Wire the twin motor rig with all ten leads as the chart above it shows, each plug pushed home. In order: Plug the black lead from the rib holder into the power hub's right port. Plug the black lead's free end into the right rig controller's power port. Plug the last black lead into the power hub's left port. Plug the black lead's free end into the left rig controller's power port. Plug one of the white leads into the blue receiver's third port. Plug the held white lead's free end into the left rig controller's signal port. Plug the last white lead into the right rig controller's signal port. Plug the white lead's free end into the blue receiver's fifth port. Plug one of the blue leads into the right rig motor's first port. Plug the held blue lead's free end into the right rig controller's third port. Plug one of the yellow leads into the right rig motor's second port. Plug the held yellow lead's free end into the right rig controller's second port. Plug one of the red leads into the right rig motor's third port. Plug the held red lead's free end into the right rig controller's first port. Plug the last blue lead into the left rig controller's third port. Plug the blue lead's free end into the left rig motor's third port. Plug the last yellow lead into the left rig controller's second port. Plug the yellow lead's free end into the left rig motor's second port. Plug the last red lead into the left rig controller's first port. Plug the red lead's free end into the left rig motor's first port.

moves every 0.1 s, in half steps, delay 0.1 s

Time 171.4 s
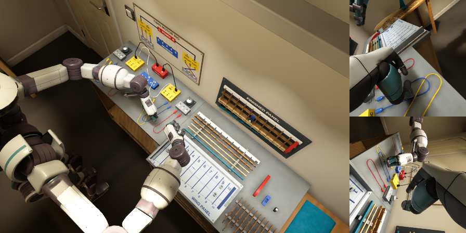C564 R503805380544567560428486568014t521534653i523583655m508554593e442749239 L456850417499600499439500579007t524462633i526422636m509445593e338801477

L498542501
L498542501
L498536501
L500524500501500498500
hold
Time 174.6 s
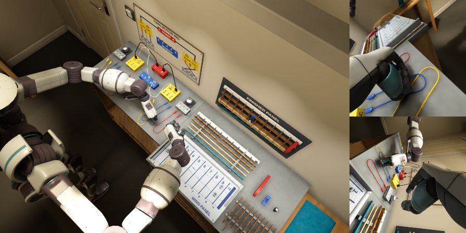C564 R503805380544567560428486568014t521534653i523583655m508554593e442749239 L456860417500600500439500579000t528451634i534435635m509445582e336806475

L499482502500494500500m500499497
L497470505500486500500
L497462509500478500500i503513492
L496454514500470500500e482480524
L496448514500464500500
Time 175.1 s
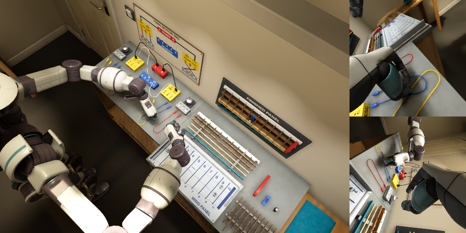C564 R503805380544567560428486568014t521534653i523583655m508554593e442749239 L456853419500600500429500571000t524450634i528435635m509444579e333803479

L494446514500462500500
L494448514498462501500
L496444516500462500500
L496446516500462500500
L496446514500462500500
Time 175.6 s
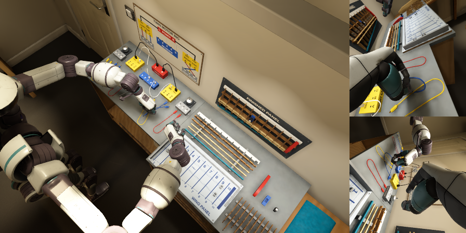C564 R503805380544567560428486568014t521534653i523583655m508554593e442748239 L454839423500600500409500542000t524450634i528435635m509444579e330799484

L496446514501462502500
L496446514501462502500
L496448514500462500500
L496446514502462499500
L496446514502462499500e516476504
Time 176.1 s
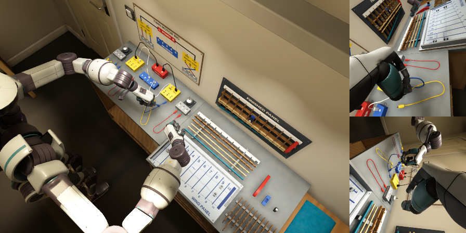C564 R503806380544567560428486568014t521534653i523583655m508554593e442748239 L453824427499600499400499507000t524450634i528435635m509444579e331796485

L497448511501462502500e520474503
L497452511501462502500
L497450509501462502500
L498452509502462501500
L500454506502462501500
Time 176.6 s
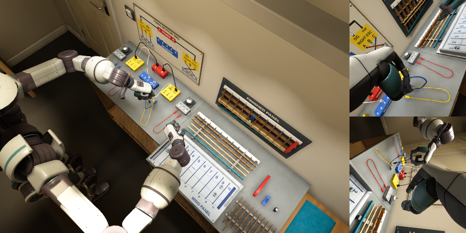C564 R504806380544567560428486568014t521534653i523583655m508554593e442749239 L452810431499600499404499471000t524450634i528435635m509444579e336790485

L499458502501462502500e534472490
L498460501501462502500e534448500
L500460500502462501500e534422509
L500458500502462501500e534406509
L500450500500468500500e528398510
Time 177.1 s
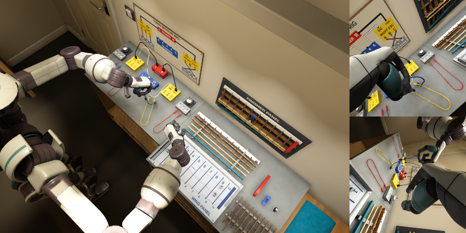C564 R504806380544567560428486568014t521534653i523583655m508554593e442749239 L452799432499600499420499440000t524450634i528435635m509444579e345775485

L500436500500476500500e524390510
L506424498501486502500e519376507
L514416498e512360505
L527426498e515388493
L537448499e520440484
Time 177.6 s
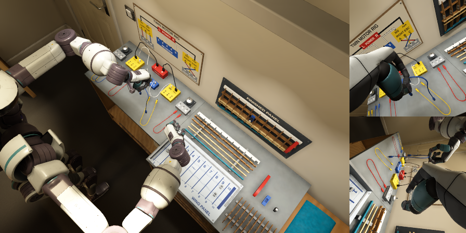C564 R503805380544567560428486568014t521534653i523583655m508554593e442749239 L454781432499600500431499428000t524450634i528435635m509444579e350743486

L552470501e530474474
L566488503e536488468
R497504509 L571500500e538496466
R490506524 L573500499499500498500e537496464
R481512541 L569500500
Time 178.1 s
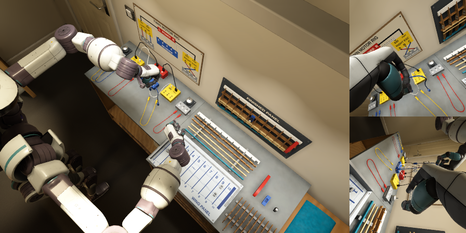C564 R503806381544567560428486568014t521534653i523583655m508554593e443747240 L470775432497600499431497428000t524450634i528435635m509444579e360739477

R471518557e525474534 L565500501
R464522574 L556500500
R461524585 L546500501
R458522590e540500557 L534498500e515486479
R455526588 L523502501e507480488
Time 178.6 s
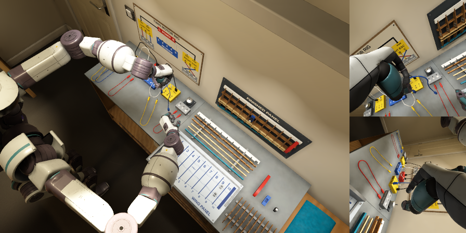C564 R495811399544567560428486568014t521534653i523583655m508554593e452739253 L485775432497600499431497428000t524450634i528435635m509444579e368738468

R453532593 L514498498e504478493
R450536597 L508502498e499484498
R467520570 L506500505e496484501
R483510541502502499500
R487506520
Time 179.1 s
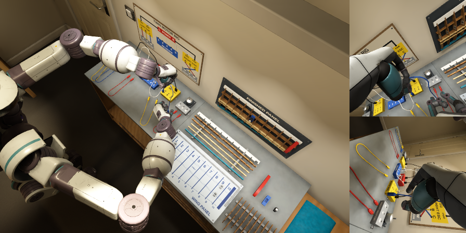C564 R486817418544567560428486568014t521534653i523583655m508554593e460740268 L488775432498600499431498428000t524450634i528435635m509444579e368733467

R493500506
hold
hold
hold
hold
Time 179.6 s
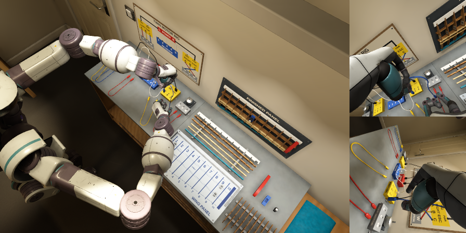C564 R484817420544566560428486568014t521534653i523583655m508554593e461740269 L488775432498600499431498428000t524450634i528435635m509444579e368733467

hold
hold
hold
hold
hold
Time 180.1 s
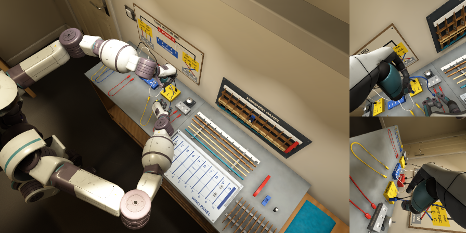C564 R484817420544566560428486568014t521534653i523583655m508554593e461740269 L488775432498600499431498428000t524450634i528435635m509444579e368733467

hold
hold
hold
hold
hold
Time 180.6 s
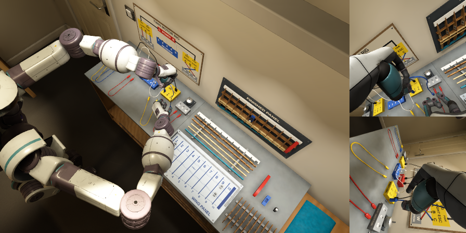C564 R484817420544566560428486568014t521534653i523583655m508554593e461740269 L488775432498600499431498428000t524450634i528435635m509444579e368733467

hold
hold
hold
hold
hold
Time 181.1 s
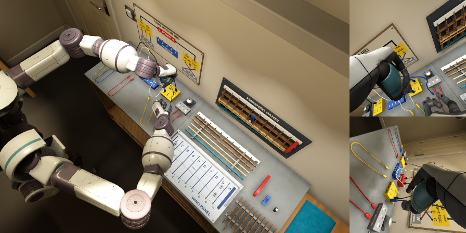C564 R484817420544566560428486568014t521534653i523583655m508554593e461740269 L488775432498600499431498428000t524450634i528435635m509444579e368733467

hold
R502512501502500501500
R506526505505498503500
R507540508507498504500
R509546510508500506500e503548510
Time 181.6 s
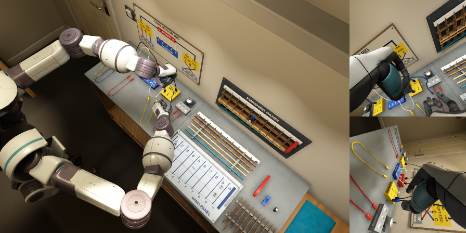C564 R485821421543566562428483567014t521534653i523583655m508554593e461746269 L488775432498600499431498428000t524450634i528435635m509444579e368733467

R512542513508500506500
R517528516
R515520516
R513508517
R509504510
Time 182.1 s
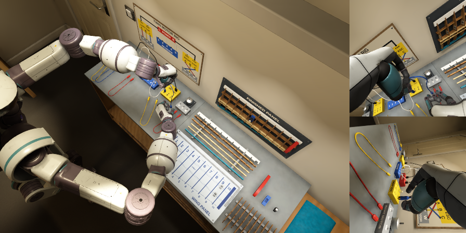C564 R488829425541565565429478567014t521534653i523583655m508554593e463754274 L488775432498600499431498428000t524450634i528435635m509444579e368733467

hold
R500500500
hold
Rt500502500i500498500
R502500501t500505500i501494500
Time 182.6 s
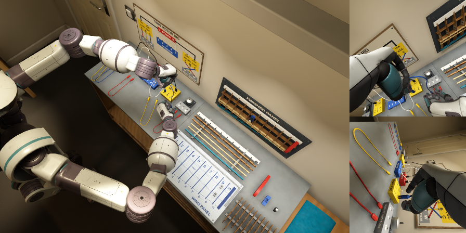C564 R489830426541564565429478567014t521534653i523582655m508554593e463754274 L488775432498600499430498428000t524450634i528435635m509444579e368733467

R505500503t500505500
Rt500505500i501494500
Rt500505500i501494500
Rt500505500i500494500
Rt500505500i500494500
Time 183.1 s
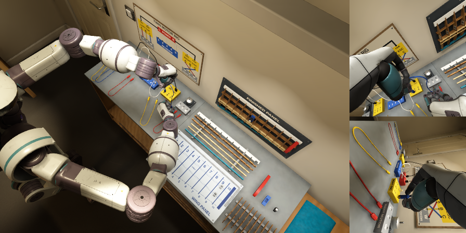C564 R490830426541564565429478567002t522542654i524573655m508554593e463754275 L488775432498600499431498428000t524450634i528435635m509444579e368733467

Rt500501499i500498499
Rt500504498i501495498m500500499
Rt501509497i502492497m501500496
Rt501511497i502490497
Rt501511497m500500496
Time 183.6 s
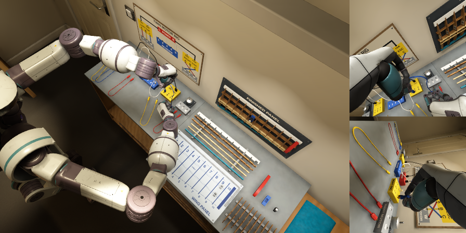C564 R490830426541564565429478567000t521543653i525571655m509554590e463754275 L488775432498600499431498428000t524450634i528435635m509444579e368733467

Rm500500496
R501500502m500500496 L500502500
R507502508m500500496 L499512504e495498506
R518506518m500500496 L498528509e494500508
R531512533498500501500 L496546514e491516513
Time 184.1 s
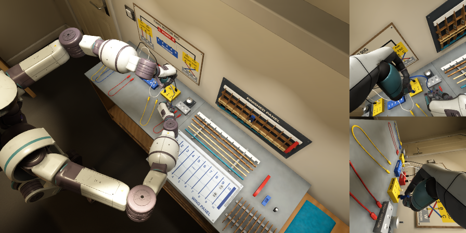C564 R491830428541565565429478567000t521543653i525570655m509554584e464755277 L488778432498600499430498428000t524450634i528435635m509444579e367733468

R540512544m500500496 L495560518e490530516
R543520548 L494570521499500498500e491538517
R543524546498502501500 L494564521e489536518
R534526536t503511497m500502498 L494552514e491528513
R525524526 L496534507
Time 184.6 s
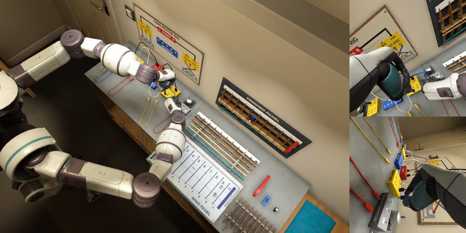C564 R502836440540566563429479567000t521543653i525570655m509555579e468758291 L486794437499600499430499428000t524450634i528435635m509444579e364741472

R517524516 L497516503
R511524509 L498508501
R506514507
hold
hold
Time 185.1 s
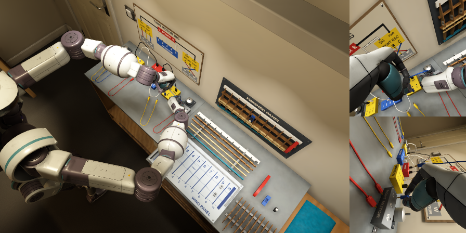C564 R505840442541566563429479567000t521543653i525570655m509556578e468762295 L486797437499600499430499428000t524450634i528435635m509444579e364743473

hold
hold
R501504498
R501506498
R499508498
R500506500
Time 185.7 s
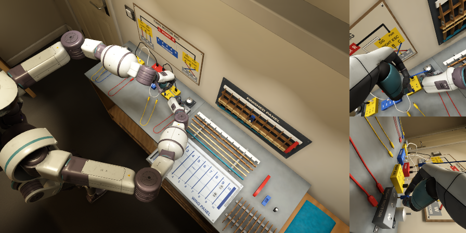C564 R505841442541566563429479567000t521543653i525570655m509556578e468763295 L486797437499600499430499428000t524450634i528435635m509444579e364743473

R500510500
R502512499
R500510500
hold
hold
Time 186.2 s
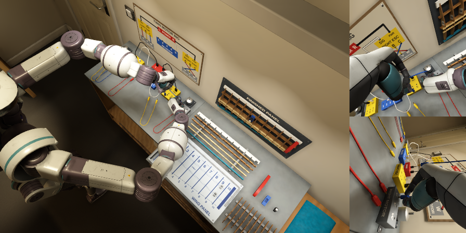C564 R505843442541566563429479567000t521543653i525570655m509556578e468764295 L486796437499600499430499428000t524450634i528435635m509444579e364743473

hold
Rt504520493i502482493m500499502
Rt506533486i505470485
R502506499t507539482i507464481
Rt507539482i507464481m500500499
R502506499i507464481
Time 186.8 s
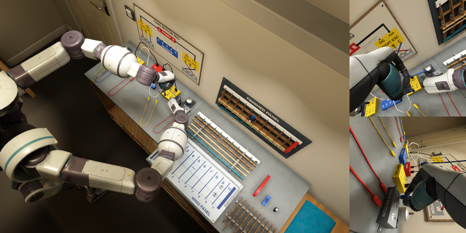C564 R505843442541566564429479567000t521545652i525570654m509555580e468764295 L486796437499600499430499428000t524450634i528435635m509444579e364743473

R502508499
R504514499
R503518497
R506520498
R506522498
